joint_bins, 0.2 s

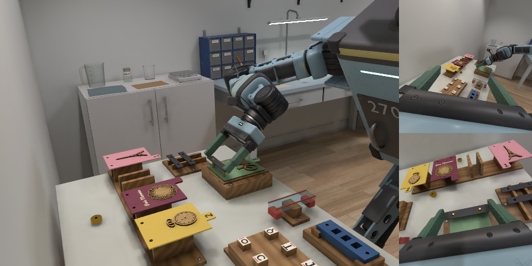R joints 97 51 -81 133 -159 84 81, 533 -193 81, 78 1 -62, 1 -100 0, 99. L joints 8 72 39 127 -41 45 -60, 433 292 285, 47 -87 -13, -88 -45 -17, 110. Torso joints 344. Base. Camera 890 516 451, -37 -86 -35, -91 42 -6

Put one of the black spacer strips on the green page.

126 128 127 129 125 128 129 206 128 128 128 128 128 128 128 255 128 128 128 128
